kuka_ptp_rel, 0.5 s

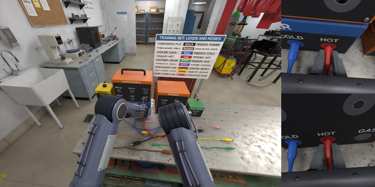R joints -37 64 -55 91 -70 -17 92, 673 -176 53, 71 -1 -70, -1 -100 0, 15. L joints -27 58 -14 84 -89 19 98, 675 40 52, 72 0 -70, -1 -100 0, 15. Torso joints 511. Base. Camera 56 9 690, 80 8 -59, 10 -100 0

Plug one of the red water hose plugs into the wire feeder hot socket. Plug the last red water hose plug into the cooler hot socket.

R: PTP_REL {A1 1.53, A2 -0.22, A3 1.43, A4 -2.24, A5 -4.37, A6 0.91, A7 3.47}
R: GRIP(0.3)
L: PTP_REL {A1 1.01, A2 0.70, A3 1.09, A4 -2.14, A5 3.13, A6 0.74, A7 -4.19}
L: GRIP(0.4)
SET_torso({t1 -1.3})
